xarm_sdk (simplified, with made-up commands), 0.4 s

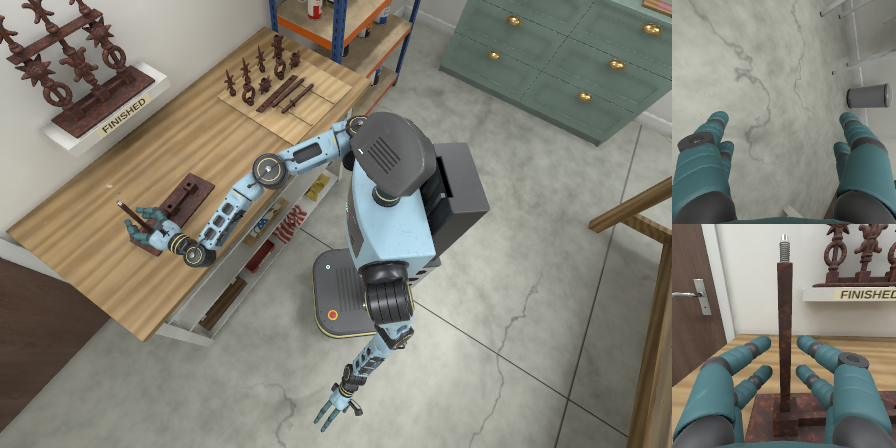R 725 -89 963, 82 -57 0, -57 -82 0, 26, tips 18 -21 131, 19 21 131, -19 21 131, -19 -21 131. L 196 517 426, 41 59 -70, 69 30 66, 112, tips 19 66 131, 19 -66 131, -19 -66 131, -19 66 131. Base. Camera 259 367 1827, -11 -42 -90, -99 11 7
right.set_servo_cartesian([724.9, -88.5, 963.4, 168.4, -89.8, -23.0])
right.set_gripper_position(197)
right.move_thumb(18.5, -21.0, 131.0)
right.move_index(18.6, 21.2, 131.3)
right.move_middle(-18.6, 21.2, 131.3)
right.move_ring(-18.6, -21.2, 131.1)
left.set_servo_cartesian([195.5, 516.6, 425.8, 136.8, -16.2, 128.5])
left.set_gripper_position(850)
left.move_thumb(18.6, 66.1, 131.1)
left.move_index(18.6, -66.1, 131.0)
left.move_middle(-18.6, -66.1, 131.0)
left.move_ring(-18.6, 66.1, 131.0)
base.move(0.0, 0.0, 0.0)

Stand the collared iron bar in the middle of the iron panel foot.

right.set_servo_cartesian([692.0, -69.2, 962.9, 231.6, -87.7, -87.1])
right.set_gripper_position(199)
right.move_thumb(18.4, -21.4, 131.0)
right.move_index(18.6, 21.3, 131.3)
right.move_middle(-18.6, 21.4, 131.3)
right.move_ring(-18.6, -20.8, 131.1)
left.set_servo_cartesian([195.5, 516.7, 425.7, 136.7, -16.2, 128.6])
left.move_ring(-18.6, 66.2, 131.0)
base.move(0.0, 0.1, 0.0)
